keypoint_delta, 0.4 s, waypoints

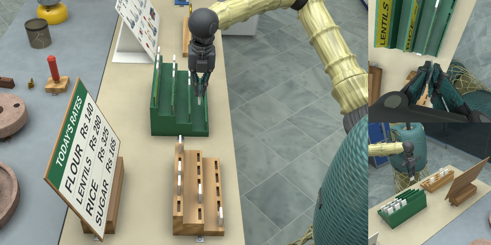R 66 798 1019, 1 100 -1, 100 -1 0, 6. Camera 1027, 1 68 73, 100 -2 0

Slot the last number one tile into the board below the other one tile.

R524526640506499502494499502
